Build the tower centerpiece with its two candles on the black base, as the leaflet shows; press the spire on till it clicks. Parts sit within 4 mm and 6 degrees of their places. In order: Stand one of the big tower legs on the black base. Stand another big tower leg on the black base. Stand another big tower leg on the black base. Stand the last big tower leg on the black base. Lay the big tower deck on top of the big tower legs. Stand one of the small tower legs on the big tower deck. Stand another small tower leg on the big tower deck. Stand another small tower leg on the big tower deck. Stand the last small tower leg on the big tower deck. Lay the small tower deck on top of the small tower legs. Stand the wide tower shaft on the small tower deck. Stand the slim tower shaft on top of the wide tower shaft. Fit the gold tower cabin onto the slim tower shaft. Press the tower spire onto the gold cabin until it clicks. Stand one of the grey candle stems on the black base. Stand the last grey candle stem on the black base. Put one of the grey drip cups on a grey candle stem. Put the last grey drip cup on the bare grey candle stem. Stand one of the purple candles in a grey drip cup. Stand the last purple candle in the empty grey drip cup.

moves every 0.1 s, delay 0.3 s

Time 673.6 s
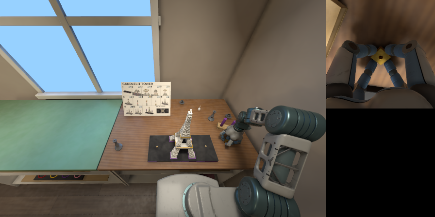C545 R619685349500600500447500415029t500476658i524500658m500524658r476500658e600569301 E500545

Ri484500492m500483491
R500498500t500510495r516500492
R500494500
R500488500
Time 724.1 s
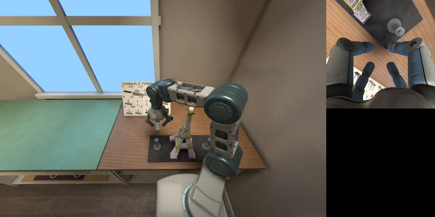C545 R495640358500600499400500507048t500466658i533500657m500533657r467500658e547557312 E500545

R547500529501525499500
R549500524502524500500
R551500519502524500500
R552500515501524500500
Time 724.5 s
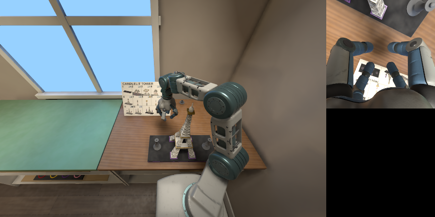C545 R511640375501600500410501543048t500466658i533500657m500533657r467500658e551558317 E500545

R553500514501524499500
R553500513501525499500
R553500512501525500500
R553500512502524500500
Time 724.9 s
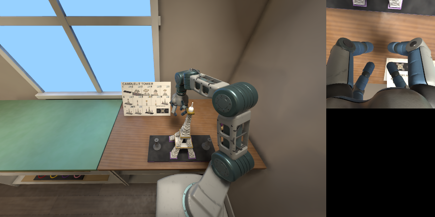C545 R536640384501600502434500575048t500466658i533500657m500533657r467500658e560558317 E500545

R554500512502524500500
R553500512501525500500e519506505
R553500512501525500500e519508507
R554500512501524500500e519508508
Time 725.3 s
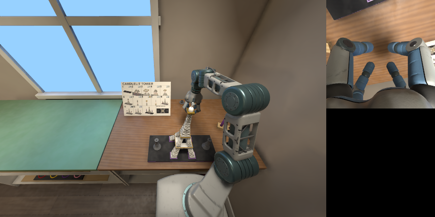C545 R556640388502600503461498592048t500466658i533500657m500533657r467500658e568558317 E500545

R553500512502524500500
R553500512502524500500
R553500513502525500500
R553502513502525500500
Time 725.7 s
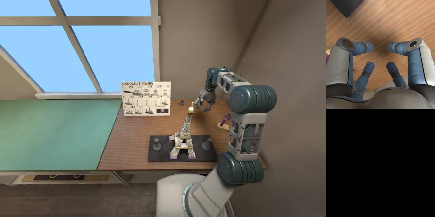C545 R579640393502600503497497600048t500466658i533500657m500533657r467500658e576562321 E500545

R552508512501524500500
R551515511502524500500
R549521511502524500500
R547525511502524500500
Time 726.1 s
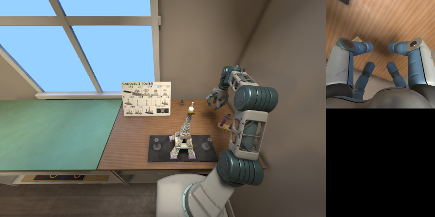C545 R602640399503600505534495594048t500466658i533500657m500533657r467500658e584567327 E500545

R544529511502525500500
R543532511502525500500
R542532510503523500500
R539532510503522501500
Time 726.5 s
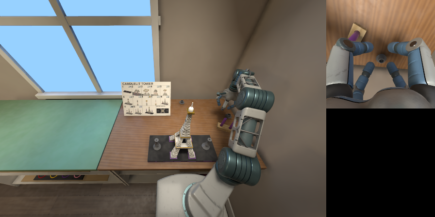C545 R626651404504600505569494572048t500466658i533500657m500533657r467500658e594577335 E500545

R532529508502520501500
R525527506502517500500
R514523505501511499500
R505518503501507500500
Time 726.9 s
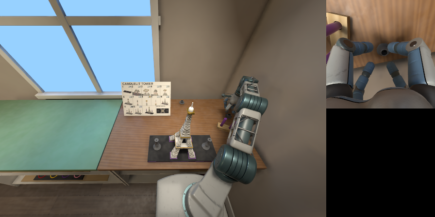C545 R641663407504600506587494548048t500466658i533500657m500533657r467500658e602593342 E500545

R501510502
R500503500
hold
hold
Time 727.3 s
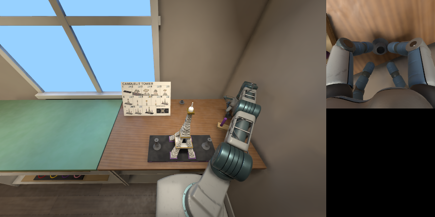C545 R646673409504600507594494534048t500466658i533500657m500533657r467500658e604601344 E500545

hold
hold
R500505500
R500511501
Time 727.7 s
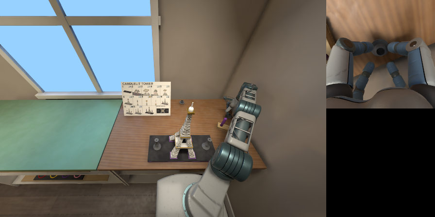C545 R646673409505600507594493534048t500466658i533500657m500533657r467500658e604600344 E500545

R500514501
R501514501
R501512500
R500509500
R500505500
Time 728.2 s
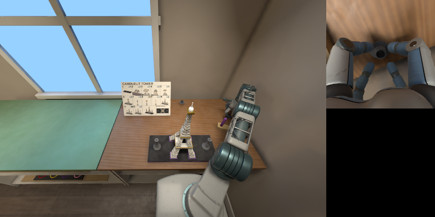C545 R646678409505600507594493534048t500466658i533500657m500533657r467500658e604603345 E500545

R500502500
hold
Rt500506500i495500500m500494500r507500500
Rt500512500i489500500m500488500r513500500
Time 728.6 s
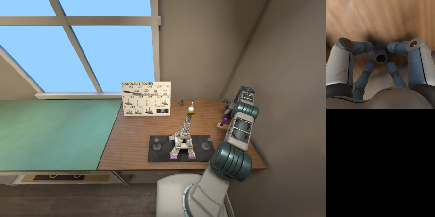C545 R646680409505600507594493534048t500466658i533500657m500533657r467500658e604604345 E500545

Rt500512500i489500500m500488500
Rt500506500i495500500m500495500r506500499
Rt500499500i495500500r504500500
Rt500507497i490500496m500489495r511500495
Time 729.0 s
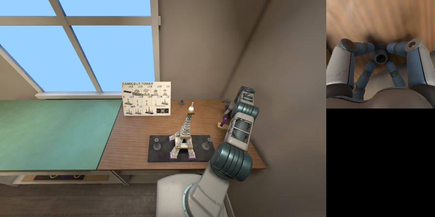C545 R646680409505600507594493534029t500476658i525500657m500524658r476500658e604604345 E500545

Rt500520489i472500484m500471483r529500483
Rt500529482i460500471m500459471r541500470
R500499500t500525485i463500474m500463474r538500473
R500496500t500523486i465500475m500464475r537500474
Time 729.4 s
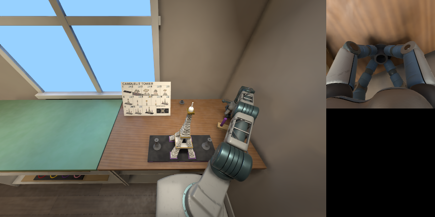C545 R646680409505600507594493534023t500479657i522500657m500521657r480500657e604604345 E500545

R500492500t500524486i464500475m500463474r537500473e501498498
R500488500e501497498
R500486500t500524485i463500474m500462473r538500472e500496498
R500490500e500498499
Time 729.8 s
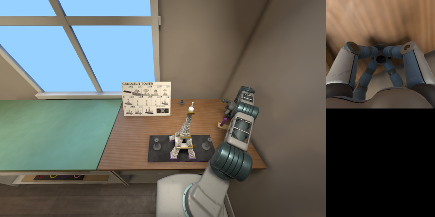C545 R646679409505600507594493534021t500480656i521500656m500521656r481500657e604603345 E500545

hold
hold
Rt500525485i462500473m500461472r539500471
R500498500
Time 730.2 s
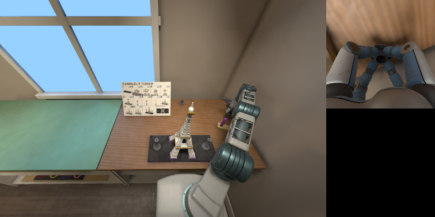C545 R646675409505600507594493534021t500480656i521500656m500521656r481500657e605603344 E500545

R499489499
R498479498
R493467493
R487460487499500500500
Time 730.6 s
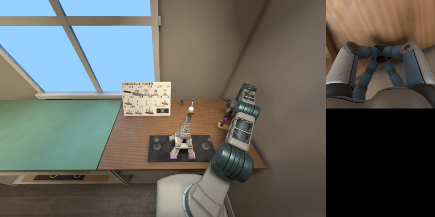C545 R646672409505600507594493534021t500480656i521500656m500521656r481500657e604602344 E500545

R481457481
R477459477498500501500
R472465472
R467474467e484459464
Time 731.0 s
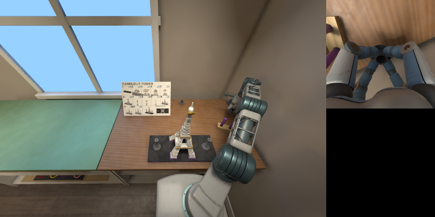C545 R641658404505600507594493534021t500480656i521500656m500521656r481500657e601586338 E500545

R464483463
R463490461498500501500
R461496462
R461499462498500501500
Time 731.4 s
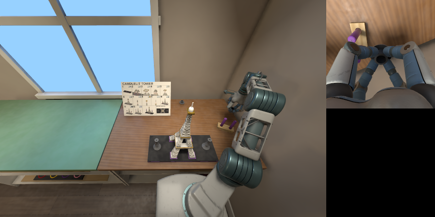C545 R626645389505600506594494534021t500480656i521500656m500521656r481500657e594567323 E500545

R462500461
R462500461498500501500
R461500462
R461500462498500502500
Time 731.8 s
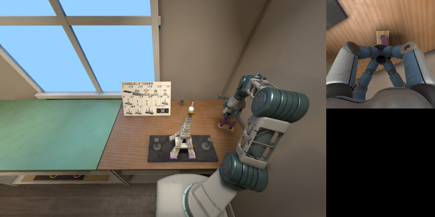C545 R610644372505600504594494534021t500480656i521500656m500521656r481500657e585557307 E500545

R461500461
R462500462
R462500463498500501500e495496464
R464501465
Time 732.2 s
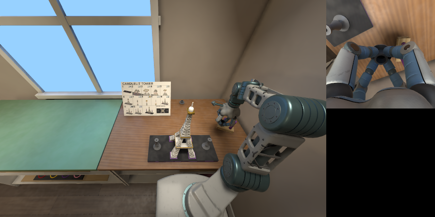C545 R593644355503600503594496534021t500481656i521500656m500521657r481500657e579552290 E500545

R469502469
R473502475
R481504483498500501500t500524486i463501473m500461471r539501471
R489507489i463501473r539501471
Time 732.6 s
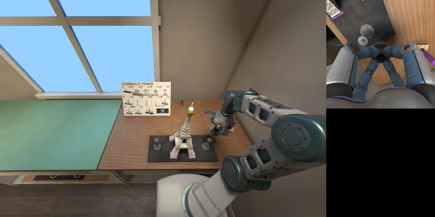C545 R580645342503600502594496534021t500481656i521500656m500521657r481500657e577551275 E500545

R495505495i463501473r539501471
Ri462501473r539501471
Ri462501473r539501471
Ri462501473r539501471
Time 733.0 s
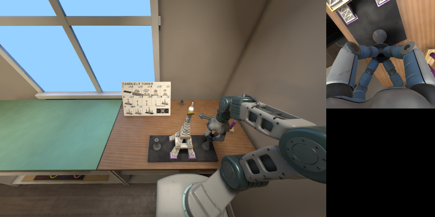C545 R575647337503600500594497534021t500481656i521500656m500521656r481500657e577552271 E500545

Ri463502473r539502471
R500498500i463502473r539502471
R500497501i463502473r539502471
R500499501i462502473r539502471
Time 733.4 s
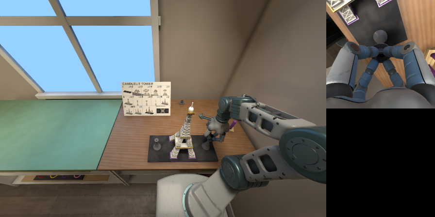C545 R575647337503600500594498534021t500481656i521500656m500521656r481500657e577552271 E500545

R500502500i462502473r539502471
R500504500i462502473r539502471
R500505500i463502473r539502471
R499505500i463502473r539502471
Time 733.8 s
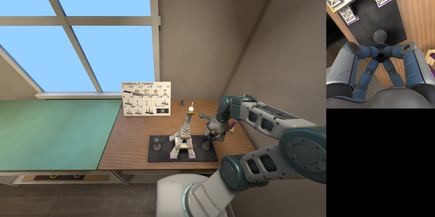C545 R575647337503600500594498534021t500481656i521500656m500521656r481500657e577552271 E500545

R500504500i463502473r539502471
R500504500i462502473m500460471r539502471e504499503
R500504500i462502473r539502471
Ri462502473r539502471
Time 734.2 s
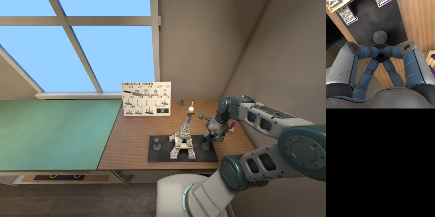C545 R575649337503600500594498534021t500481656i521500656m500521656r481500657e577551273 E500545

Ri463502473r539502471
Ri463502473r539502471
Ri463502473r539502471
Rt500518491i470502482m500468480r531502480
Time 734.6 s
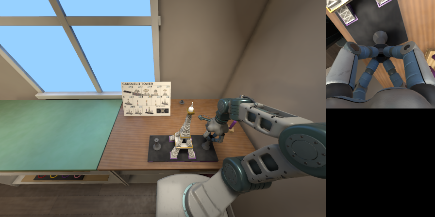C545 R575650337503600500594498534021t500481656i521500656m500521656r481500657e578551273 E500545

Rt500506497i489501495m500488495r511501495
Rt500499500i501500500m500501500r499500500
Rt500497500i503500500m500503500r497500500
Rt500495500i505500500m500505500r495500500
Rt500493501i507500500m500506500r492500500
Rt500494501i505500500
hold
R500498500
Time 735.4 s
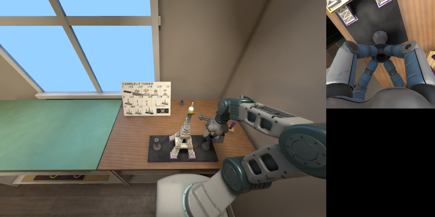C545 R575650337503600500594498534032t500475656i526500657m500526657r475500657e578551273 E500545

R500489500
R499480503500501500500t500497500i502500500m500503500r498500500
R496482519501507501500
R492489537503514502500
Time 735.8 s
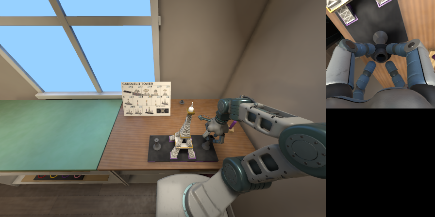C545 R575649337503600500594498534039t500471657i529500657m500529657r471500657e578551272 E500545

R489496549504518502500
R488499552504519502500
R488500554504519503500
R488500555504520504500
